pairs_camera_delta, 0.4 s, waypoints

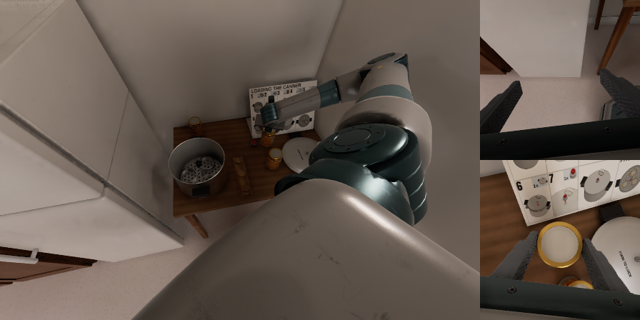R 154 -165 929, 15 3 99, 97 20 -15, 72. L -452 522 509, -24 -10 97, 94 -29 20, 128. Base. Head -44 56. Camera 1635, 0 -56 -83

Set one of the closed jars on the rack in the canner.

R: position x=-111 y=+6 z=-128 rotation rx=+0.1 ry=-11.0 rz=-15.7 grip=-10 | L: position x=+0 y=+0 z=+0 | base forward=+0 left=+0 turn_left=+0.0
